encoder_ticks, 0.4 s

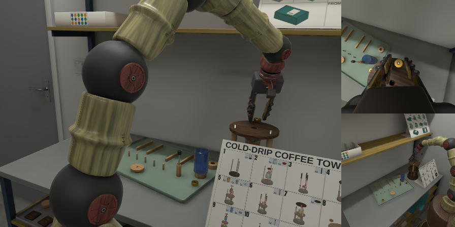R joints 38 17 15 82 26 48 -58, 645 -371 1117, 46 5 -89, 9 -100 0, 39. Torso joints 184. Base. Camera -361 -225 1397, 94 17 -28, 19 -98 2
2484,2245,2218,2977,2339,2598,1389,39,184,0,0,2048

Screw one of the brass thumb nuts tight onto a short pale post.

2500,2303,2201,2903,2354,2725,1186,39,184,0,0,2048
